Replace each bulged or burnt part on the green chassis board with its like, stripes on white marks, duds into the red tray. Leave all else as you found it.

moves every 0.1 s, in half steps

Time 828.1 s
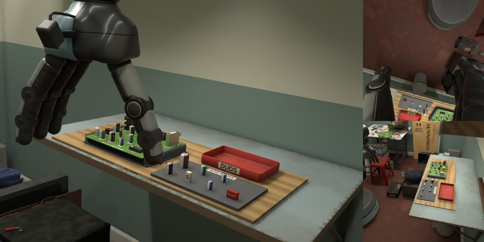C514 R473536374500600500407500536152t500408676i530590678m500590678r470590678e401407306

hold
Ri500503499r500503499
Ri500513494r500513494
Ri500520490r500520490
Ri500527483r500527483
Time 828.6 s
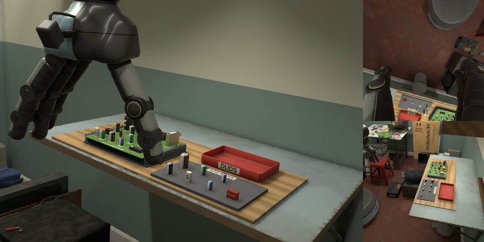C514 R473536374500600500407500536152t500408676i530606671m500590678r470606671e401407306

Ri500521485r500521485
Ri500513489r500513489
Ri500507494r500507494
hold
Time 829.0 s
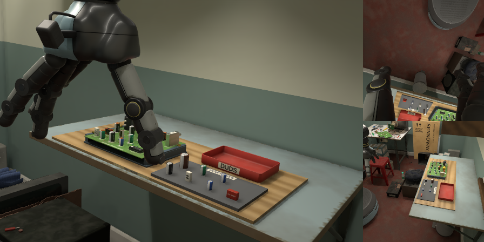C514 R473536374500600500407500536152t500407676i530625657m500590678r470625657e401407306

hold
B502500496
B509500484
B517500468
R503502500 B525499453
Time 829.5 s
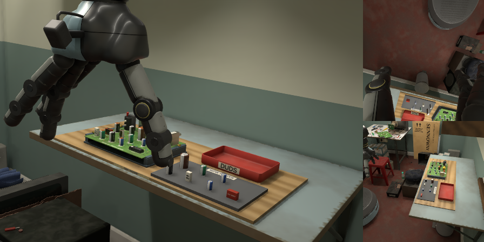C514 R478536371501600500408501539152t500407676i530625657m500590678r470625657e404407307

B532498441
R503500497 B537498433
R503500500 B539498430
R501500499 B538498430
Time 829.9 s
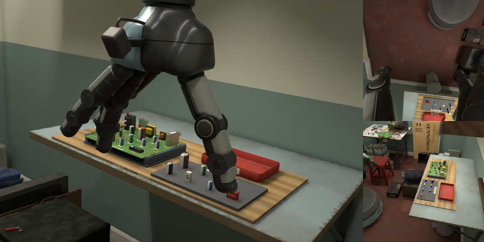C514 R499537359501600500416500555152t500407676i530625657m500590678r470625657e414407308

B536498434
B531498443
B525499455
R497498500 B516499470
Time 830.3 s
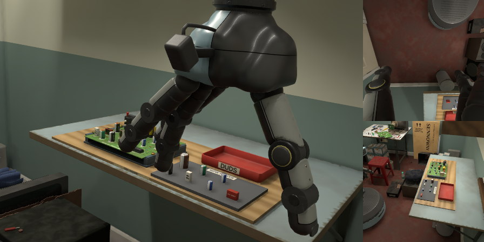C514 R517537344500600500427500568152t500407676i530625657m500590678r470625657e424407308

R497498503 B508500487
B509500497
R497498503 B519500501
R501502504 B533500500
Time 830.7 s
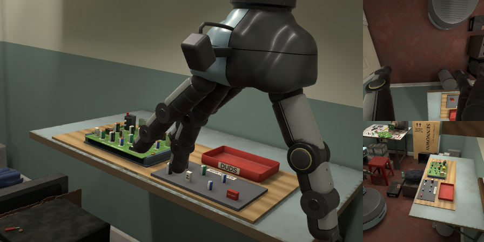C514 R520536344501600500428500570152t500407676i530625657m500590678r470625657e427407311

B546500501
B556500500
B563500500
B566500500
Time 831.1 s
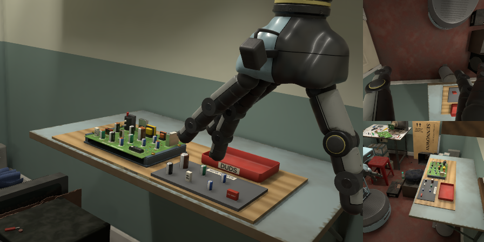C514 R535536360501600500428500570152t500407676i530625657m500590678r470625657e442407326

B567500500
B564500500
B557500500
B547500500
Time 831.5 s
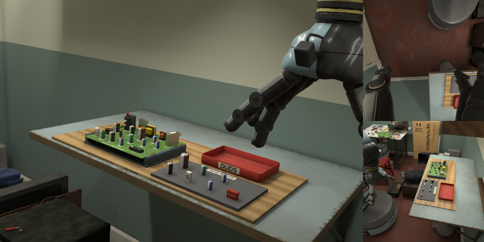C514 R553537378500600500428500570152t500407676i530625657m500590678r470625657e460407344

B535500500
B521500500
hold
hold
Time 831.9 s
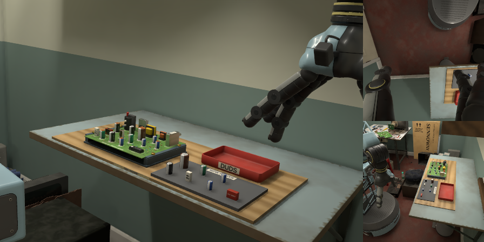C514 R560537385500600500428500570152t500407676i530625657m500590678r470625657e467407351

hold
hold
R496500513t500501500m500499500
R487500524t500505500m500495500
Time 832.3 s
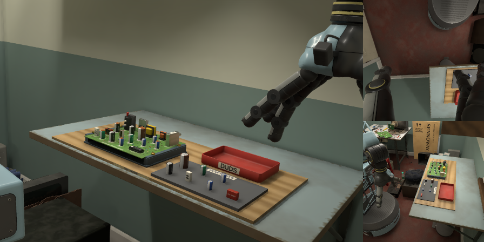C514 R560536385500600500428500570152t500408676i530625657m500590678r470625657e467407351

R479500542t500508500m500492500
R475500555t500510500m500491500
R468500570t500510499m500491499
R462502581t500509499m500490499
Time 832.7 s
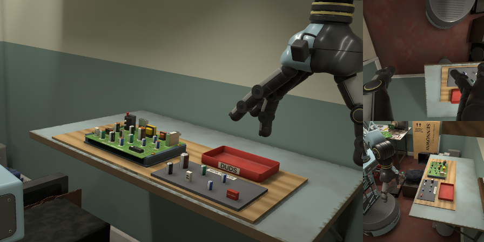C514 R555537395501600500428500570136t500419676i530625657m500578678r470625657e465406355

R457502591t500507500m500490500
R456502593t500506500m500490500
R456500593t500507500m500489500
R456500593t500507500m500489500
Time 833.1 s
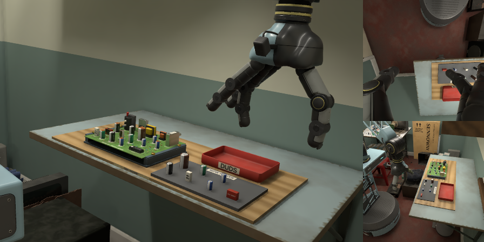C514 R546537414501600500428501570115t500427676i530625657m500565678r470625657e464406361

R457500594t500508500m500489500
R457502594t500508499m500489500
R459502593t500508500m500489500
R457502591t500509500m500488500
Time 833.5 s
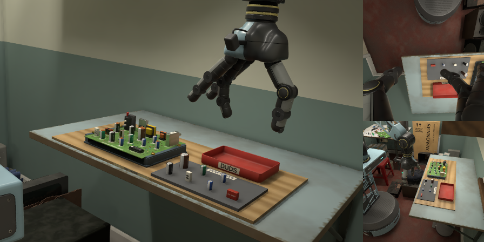C514 R537537433501600500428501570092t500436676i530625657m500552678r470625657e464406367

R456502593t500509500m500488500
R456502593t500509500m500488500
R457500594t500509500m500489500
R459500593t500509500m500489500
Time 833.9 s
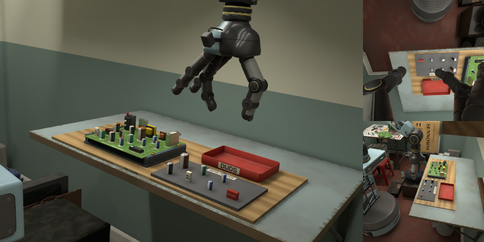C514 R528537451501600500428501570068t500446676i530625657m500538678r470625657e465408375

R456502593t500510500m500489500
R456502593t500511500m500495500
R456502593t500512500m500495500e519518543
R459502593t500512500
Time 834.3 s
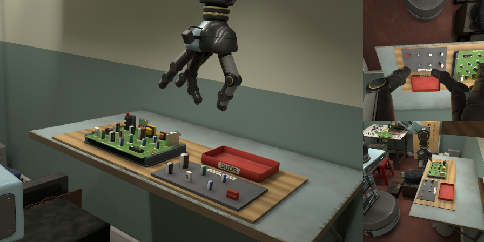C514 R519538470500600500428500570047t500458676i530625657m500528678r470625657e468411384

R459502593500500500500t500512500
R456502593t500504500
R456500593t500507498i500497503m500488497r500497503
R457500591t500502500i500500501m500499500r500500501
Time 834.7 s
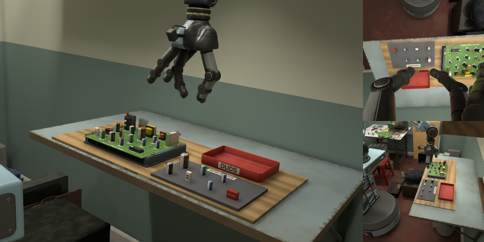C514 R510538489500600499429501570033t500467676i530624657m500524678r470624657e470415394

R459502590t500505500
R460502586t500507499i500499501m500494498r500499501
R468502573t500515495i500495504m500479492r500495504
R472500560t500501500i500501499m500504501r500501499
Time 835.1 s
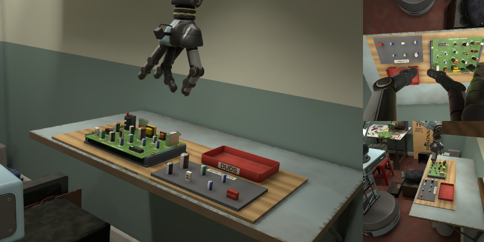C514 R502538506500600499429501570016t500475674i530622659m500514675r470622659e471421406

R481500544
R487500529
R491500514
R497500506
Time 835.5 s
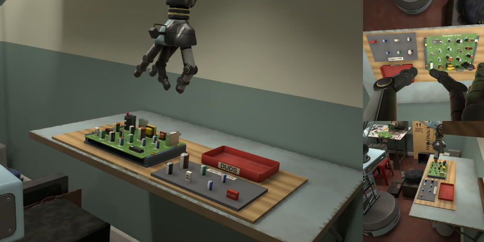C514 R498538512500600500428501570029t500473675i530624657m500525678r470624657e471423410

hold
hold
R491504506t500501500m500498500
R480510514501498501500t500504500m500495500
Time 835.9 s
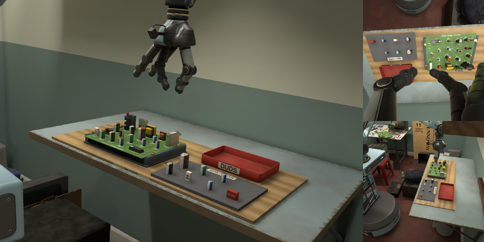C514 R497539513500600500428500570028t500473675i530624657m500525678r470624657e471423411

R464522526501496501500m500495500
R453534535501496501500t500504500
R438550543501496501500t500506499i500498502m500490497r500498502
R428562550501494501500t500500501i500500499m500499500r500500499
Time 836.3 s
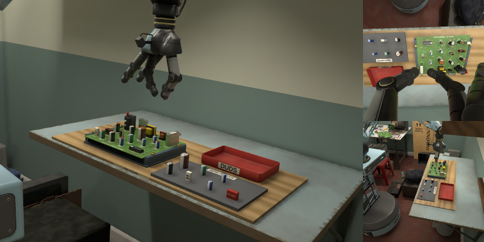C514 R487547521499600501426499568015t500478675i530624658m500517677r470624658e470426416

R424568554501494501500t500502500i500500499m500496499r500500499
R423568555503494503500t500499500i500501498m500504501r500501498
R424568554503494503500i500503497m500503501r500503497
R426566552504494501500t500499500i500503497r500503497
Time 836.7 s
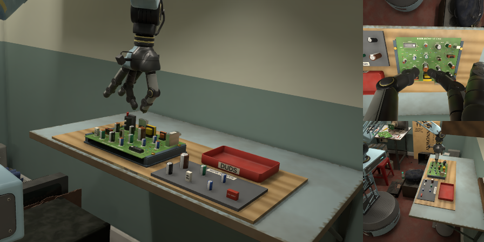C514 R471561531497600501424497565018t500478675i530620661m500519678r470620661e469434429

R434560547
R444548540504496501500i500503497r500503497
R461534526i500503497r500503497
R474524517501498501500i500506494r500506494
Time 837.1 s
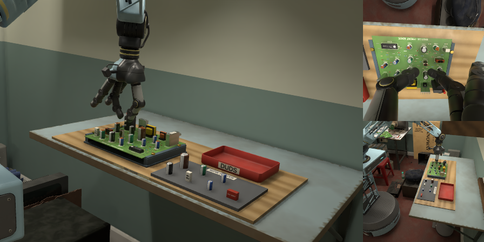C514 R461570539497600503422496563019t500478675i530618663m500520678r470618663e466440438

R486512508
R496504504
hold
hold
hold
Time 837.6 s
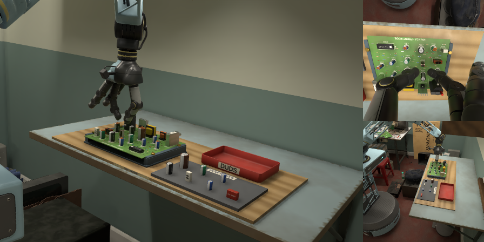C514 R460571540496600503422496563019t500478675i530619662m500520678r470619662e465442439

R501510499
R501520499
R500534497e513518507
R499540499e513520510
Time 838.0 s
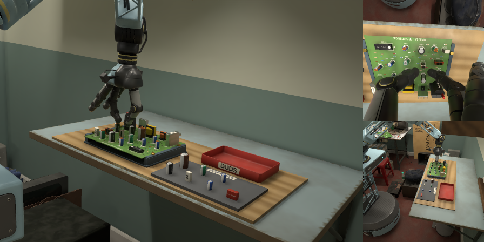C514 R460575540496600503422496562019t500478675i530619662m500520678r470619662e466443440

R499540499501500501500e508518511
R500534500e504514510
R500522500e503510506
R501512499t500501500m500498500
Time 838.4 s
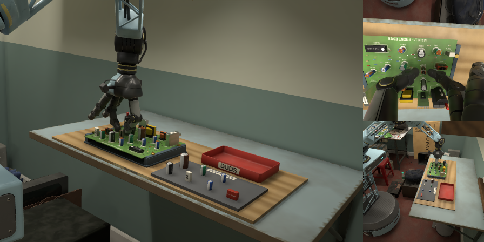C514 R460582539496600503422495562019t500478675i530619662m500520678r470619662e468447442

R500506500t500504500m500495500
hold
R500502500t500504501m500495500
Rt500504501m500499500
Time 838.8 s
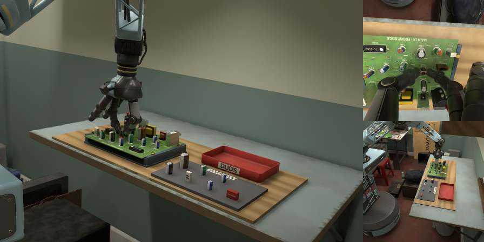C514 R460582540496600503422495562012t500481676i530619662m500516678r470619662e468447443

R501496499t500500499m500498499
R501494499t500508496i500504497m500484493r500504497
R500490500t500517491i500500499m500470485r500501500
R500490500t500523489i500496503m500463479r500496503
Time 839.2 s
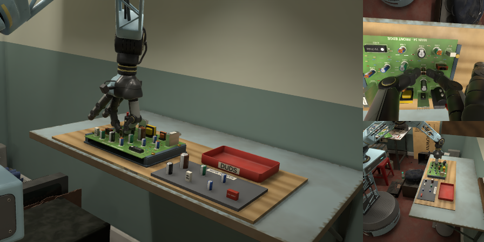C514 R460581539496600503422495562008t500483675i530620661m500514677r470621661e468447442

R500492500i500492506r500491507
Ri500492506r500492506
Ri500492505r500496503
Ri500492505r500498501
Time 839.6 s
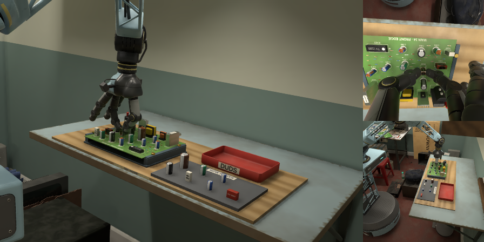C514 R460581539496600503422495562007t500483675i530611668m500514677r470609670e467446442

Ri500492505
R500492500t500519491i500492505m500470484r500499500
R501480499t500516493i500492505m500474487r500496502
R507462496t500514494i500494503m500476489r500494503
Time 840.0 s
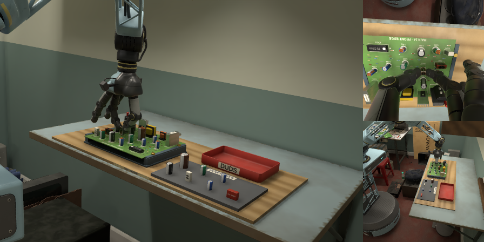C514 R460579539496600503422495562007t500483675i530601674m500514677r470607671e467446441

R519446493t500513495m500478490r500493504
R540440487t500512495m500480491r500494503
R567446474t500511496i500498501r500495503
R593464463i500497501m500481492r500496502
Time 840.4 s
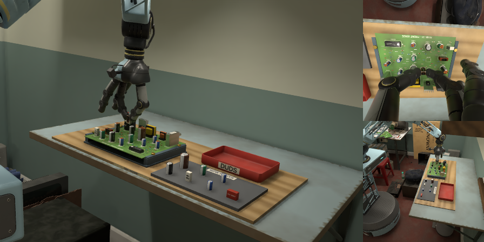C514 R467568537496600503422495562008t500483675i530597675m500514678r470599675e469440435

R605486459t500510496m500482492
R608504459499500499500
R608514459m500483493r500499500
R608518459r500499500
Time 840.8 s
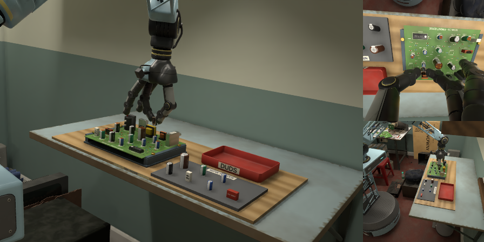C514 R489567529496600503422495562008t500482675i530594676m500514678r470596676e478440428

R608518459r500498500
R608520459
R607520458
R607520458
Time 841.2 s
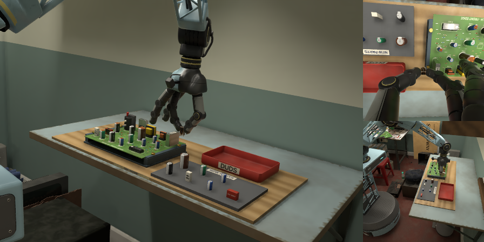C514 R511571521496600503422495562008t500483675i530594676m500514678r470594676e488444423

R607520458
R600522462
R585520467500500497500e540528481
R563518476
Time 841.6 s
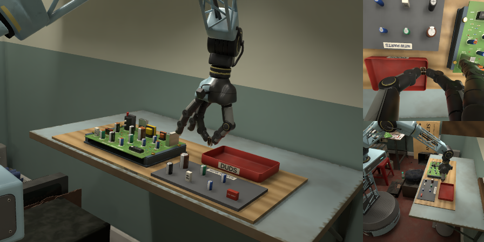C514 R531576513497600502422496562008t500483675i530594676m500514678r470594676e497449418

R541516485
R524512491
R510508496
hold
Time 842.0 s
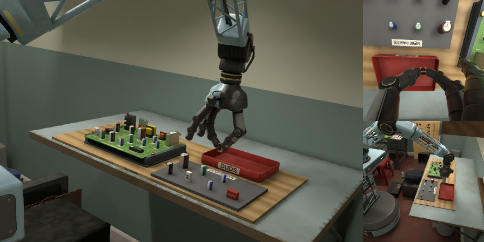C514 R537578511497600503422496562008t500483675i530594676m500514678r470594676e500452417

hold
hold
R501512499
R501524499
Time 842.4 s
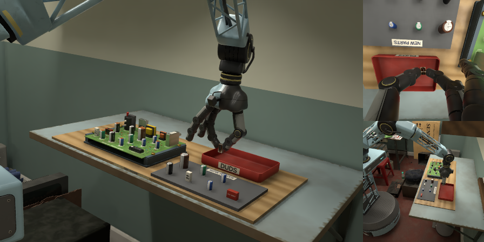C514 R538580511498600503422496562008t500483675i530594676m500514678r470594676e500452417

R501536499499500501500
R500536500t500507497m500487495
R500530500t500502499m500496498
R500520500t500499500m500501500
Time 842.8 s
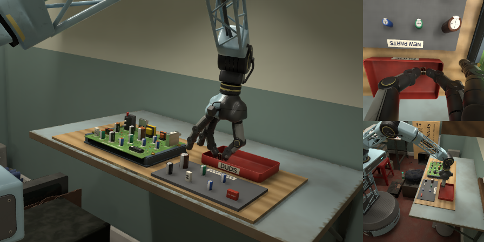C514 R538586511497600502422496562010t500482675i530594676m500515678r470594676e502456419

R500508500
Rt500499500
R500500500t500499500m500500499
Rt500497500i500502499m500503500r500502499
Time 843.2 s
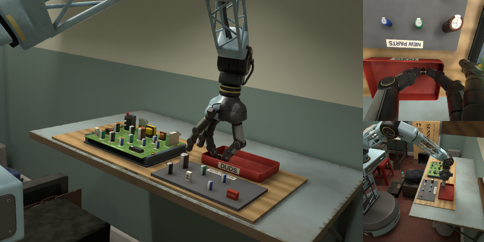C514 R538587511497600502422496562013t500480675i530594676m500516678r470594676e502457419

Rt500495500m500505500
Rt500496500i500504498r500504499
Rt500498500i500515492r500516492
R499494499i500517490r500520488
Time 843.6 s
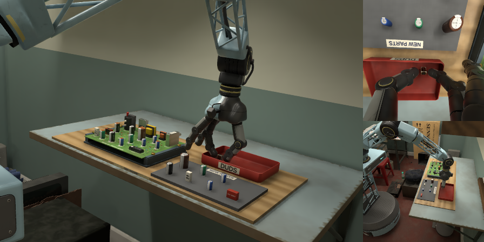C514 R538587511497600502422496562021t500476675i530604671m500521678r470605671e502456419

R497484497i500516490r500516490
R492472489i500514490r500514490
R482464476i500511492r500509493
R470466457i500508494r500506495
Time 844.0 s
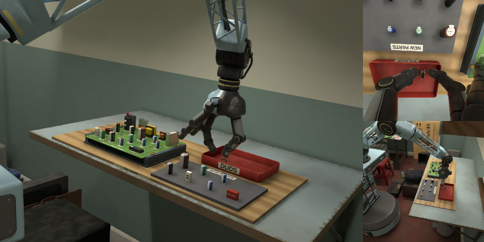C514 R535581508497600502422496562021t500476675i530622660m500521678r470622659e500452417

R457474438i500504496r500503497
R449486424
R445494420501500501500i500501499r500501499
R445500420i500505496r500504496
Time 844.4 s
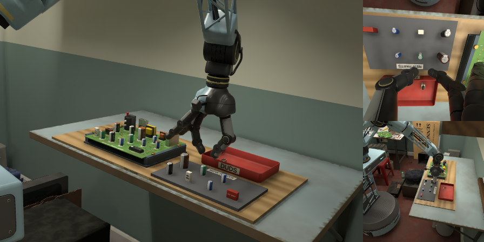C514 R525579493497600503422496562021t500476675i530621660m500521678r470622660e495440407

R446504418500500503500i500505496
R449506424r500504497
R454504436
R465502453r500502498
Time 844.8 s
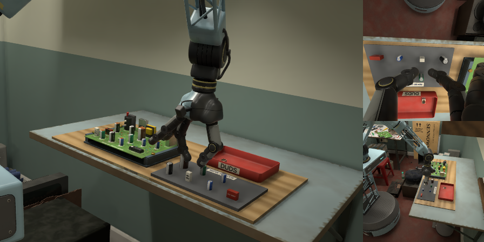C514 R516580479497600503422495562021t500476675i530624658m500521678r470625657e490431399

R477502467
R485502479
hold
hold
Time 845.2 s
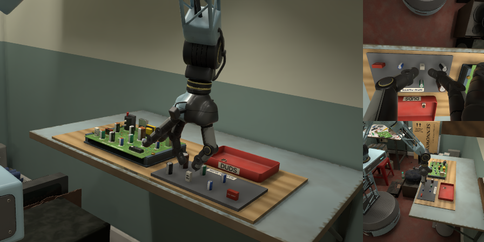C514 R513580475497600503422495562021t500476675i530623658m500521678r470625656e488428397

hold
hold
R503512500
R506524500
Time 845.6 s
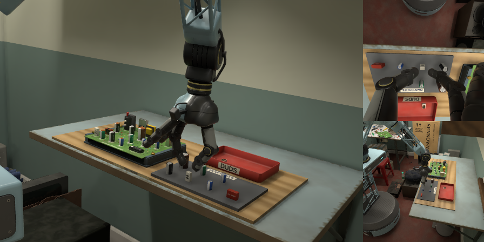C514 R513582475496600503422495562021t500476675i530623658m500521678r470625656e489429397

R506534500
R503532500m500498500
R499526499t500504501m500495500
R499516501m500495500
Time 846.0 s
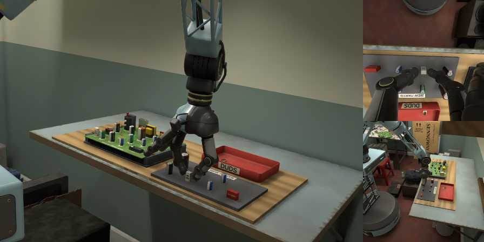C514 R514588475496600503422495562017t500478676i530623658m500518678r470625656e492432400

Rt500504500m500495500
R500502500t500505500m500495500
Rt500505500m500495500
Rt500502499i500501499m500497498r500499501
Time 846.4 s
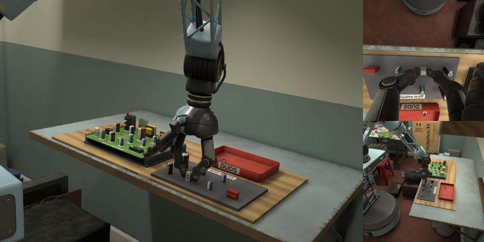C514 R514588475496600503422495562010t500481677i530623658m500515679r470625656e492433400

Rt500506497i500499501m500490495r500495504
Rt500510495i500495504m500484492r500493506
Rt500511496i500491507m500483493r500493506
R500494500i500492507m500483493r500492506
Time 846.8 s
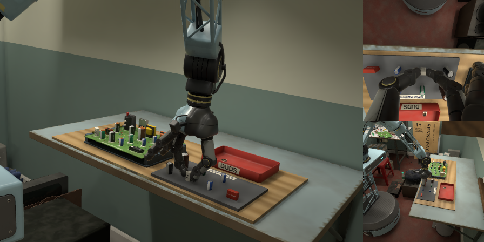C514 R514588475496600503422495562008t500482675i530616664m500514677r470618663e492433400

R500486500t500510496i500492506r500492506
R494472506i500492506r500492506
R487458515i500495504r500492505
R471452536r500492505
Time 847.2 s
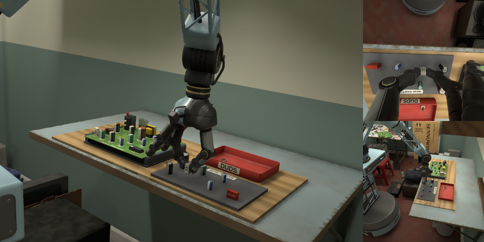C514 R512582477496600503422495562008t500482675i530607671m500514677r470608670e489430399

R455454557r500492504
R441466577i500501499r500492504
R431476587
R426484591r500493503
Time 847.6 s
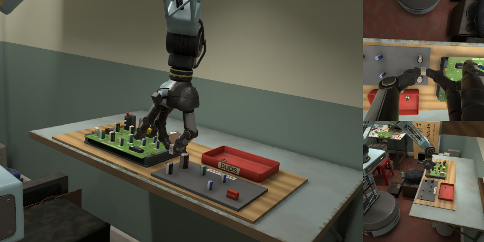C514 R500575492496600503422495562008t500482675i530604673m500514677r470599674e483428405

R426488591
R428490592
R426492591e481522558
R425494592
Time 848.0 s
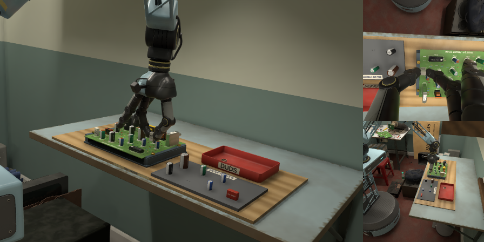C514 R484573510496600502422496562008t500482675i530603673m500514677r470595676e478432417

R426492591
R426492591
R426492591
R432494585
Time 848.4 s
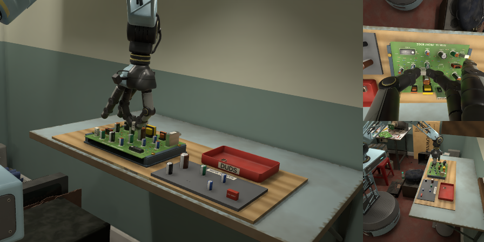C514 R469572529496600502422495562008t500482675i530603673m500514677r470595676e472437430

R442494573
R455494554
R468494539
R481498524
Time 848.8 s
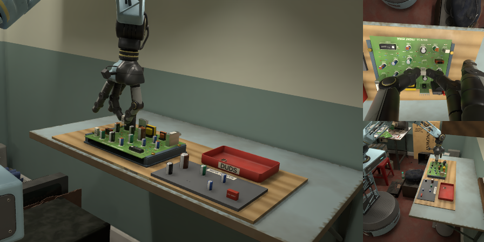C514 R461571539496600503422495562008t500482675i530603673m500514677r470595676e467441438

R493500510
hold
R500498500
hold
